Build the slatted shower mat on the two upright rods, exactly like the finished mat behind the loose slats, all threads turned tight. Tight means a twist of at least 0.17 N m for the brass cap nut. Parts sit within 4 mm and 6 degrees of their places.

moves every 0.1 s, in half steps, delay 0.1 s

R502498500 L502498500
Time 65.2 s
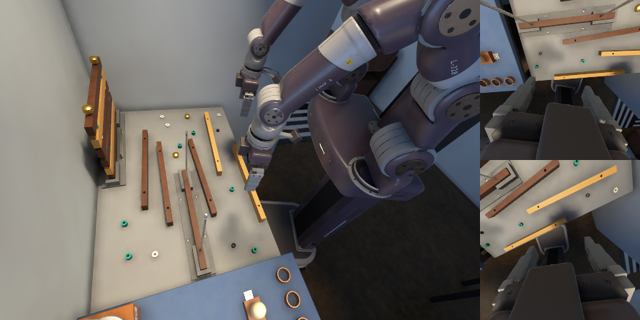C550 R528631424501600500497500600094e565515428 L528624343500600500497500600094e572513340

R502494500 L502494500
R502484500e500486500 L502484500e500486500
R502470500e498472500 L502470500e498470500
R502458500e500460500 L502458502e498460500
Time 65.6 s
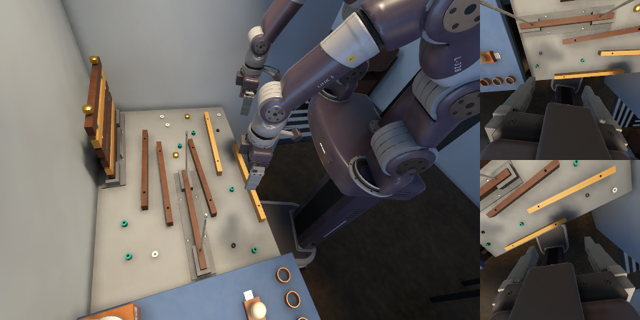C550 R528628423501600500497500600094e565514428 L528621343500600500497500600094e572512340

R502450500e504454501 L502450502e504456499
R502450502e504456501 L502450500e504456499
R502454502e502458500 L502454500e502458500
R502458500e500460500 L502458500e500460500
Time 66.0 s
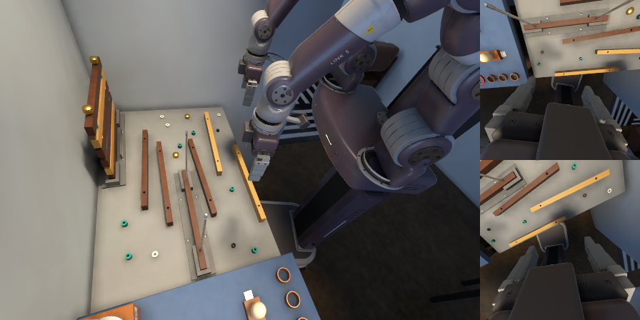C550 R528618424501600500497500600094e566504428 L528611343500600500497500600094e573502340

R502460500e498462500 L502460500e498462500
R502462500e498462500 L502462500e498462500
R502462500e496462501 L502462500e498462500
R502458500e498460500 L502460500e500460500
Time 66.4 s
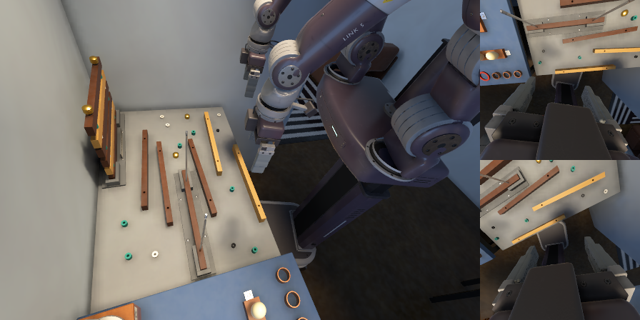C550 R528608424501600500497500600094e566493428 L528601343500600500497500600094e573491340

R502458500e500460500 L502458500e500460500
R502462500e498462500 L504460499e498462500
R502468500e494466499 L504466501e494464501
R502478500e490472499 L502478502e490472501
